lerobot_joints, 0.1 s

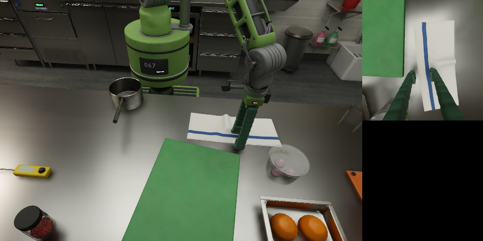R joints -35 54 79 1 48 -56, 608 388 25, -2 0 -100, -100 -1 2, 52. Torso joints 98. Camera 1120 204 611, -70 -4 -71, -8 100 2
{"j1.pos": -35.4, "j2.pos": 54.0, "j3.pos": 78.7, "j4.pos": 1.0, "j5.pos": 48.4, "j6.pos": -55.6, "grip.pos": 37, "t1.pos": 97.8}

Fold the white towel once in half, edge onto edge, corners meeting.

{"j1.pos": -35.4, "j2.pos": 54.2, "j3.pos": 78.9, "j4.pos": 1.0, "j5.pos": 47.7, "j6.pos": -55.6, "grip.pos": 37, "t1.pos": 97.9}
